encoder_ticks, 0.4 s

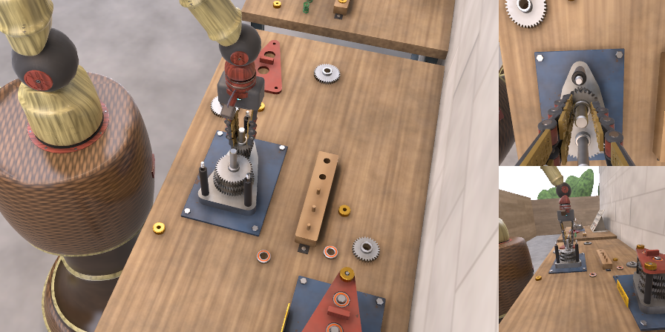R joints 5 -3 37 116 0 30 -75, 425 -32 963, 0 0 -100, 94 -34 0, 25. Torso joints 263. Camera 385 -898 2018, 4 59 -80, 100 -6 0
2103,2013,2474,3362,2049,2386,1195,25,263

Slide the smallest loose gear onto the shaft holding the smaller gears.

2103,2013,2476,3364,2049,2382,1195,43,263
